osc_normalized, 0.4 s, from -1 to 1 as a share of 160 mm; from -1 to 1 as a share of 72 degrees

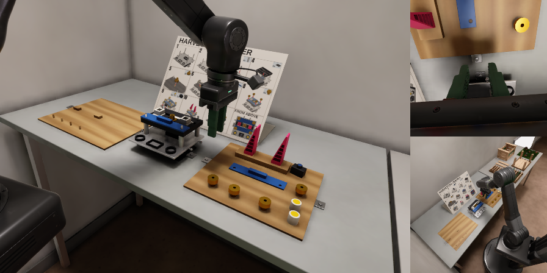R 462 -340 102, -1 0 -100, -98 22 1, 28. Base. Camera -116 -477 399, 85 24 -47, 31 -95 7

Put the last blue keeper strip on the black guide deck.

[-0.050, -0.493, -0.208, 0.000, 0.000, 0.000, 0.49, 0.000, 0.000, 0.000]
